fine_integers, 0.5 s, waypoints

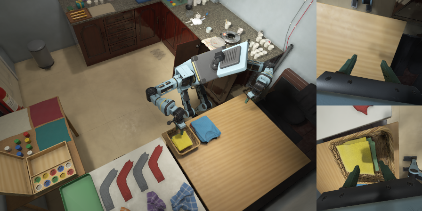R 458 -501 886, 24 1 -97, -97 -5 -24, 56. L 479 206 909, 0 1 -100, 1 100 1, 70. Base. Camera 1039 -1031 2361, -49 27 -83, 45 89 3
45818,-50078,88560,-21441,20293,-2503,5644,47942,20596,90901,-146,-31368,-98,6977,0,0,0

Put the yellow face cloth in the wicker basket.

48181,-46550,98560,-22116,21527,-735,5644,47968,20601,90895,-146,-31366,-97,6977,2,-2,-1
